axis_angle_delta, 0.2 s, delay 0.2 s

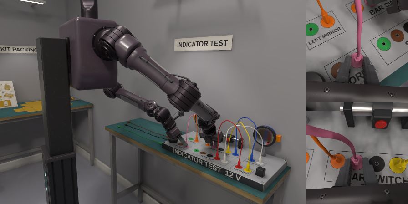R 632 -239 856, 59 20 -78, 30 -95 -2, 20. L 507 -138 855, 55 -29 -79, -46 -89 1, 21. Base. Camera -261 -948 1316, 55 81 -21, 83 -56 1

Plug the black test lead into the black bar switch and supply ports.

right position: -0.1 0.1 0.3; rotation: 0.36 0.93 0.05 0.1; gripper: 2.0
left position: -0.1 0.0 0.3; rotation: -0.10 0.95 0.29 0.1; gripper: 2.0
base: 0.0 0.0 0.0
